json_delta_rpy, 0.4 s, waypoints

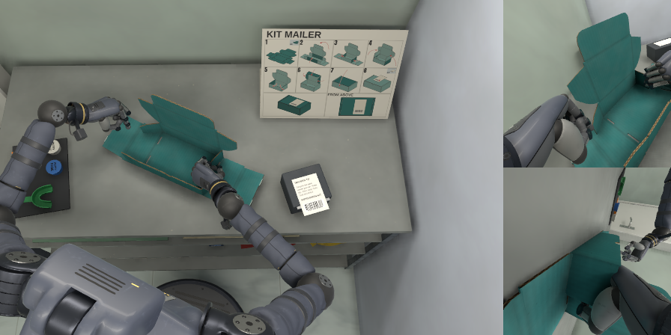R 548 15 34, 86 5 -51, -10 99 -7, 0, tips 22 36 105, 19 51 109, 7 45 63, -10 42 56, -22 42 50. L 569 280 103, 2 -35 -94, -83 52 -21, 0, tips 22 -45 81, 17 -48 125, 6 -43 75, -10 -40 66, -22 -38 61. Base. Camera 80 -228 1314, 35 9 -93, 26 -96 1

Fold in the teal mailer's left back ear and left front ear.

{"right": {"position": {"x": 1.4, "y": -3.2, "z": -13.5}, "rotation": {"roll": -0.4, "pitch": -1.9, "yaw": 0.1}, "thumb": {"thumb_x": -2.1, "thumb_y": 17.3, "thumb_z": -9.9}, "index": {"index_x": 5.0, "index_y": -21.7, "index_z": -18.9}, "middle": {"middle_x": 0.0, "middle_y": -0.8, "middle_z": 0.3}, "ring": {"ring_x": -0.3, "ring_y": -0.6, "ring_z": 0.3}, "little": {"little_x": 0.5, "little_y": -0.4, "little_z": 0.2}}, "left": {"position": {"x": 54.2, "y": -4.2, "z": -40.8}, "rotation": {"roll": -4.4, "pitch": 6.2, "yaw": 19.0}, "thumb": {"thumb_x": -0.2, "thumb_y": 0.5, "thumb_z": -0.5}, "index": {"index_x": -0.1, "index_y": 1.7, "index_z": -0.4}, "middle": {"middle_x": 0.0, "middle_y": 0.0, "middle_z": -0.2}, "ring": {"ring_x": 0.1, "ring_y": 0.3, "ring_z": 0.3}, "little": {"little_x": 0.0, "little_y": -0.5, "little_z": -1.0}}, "base": {"forward": -0.1, "left": 0.0, "turn_left": 0.0}}
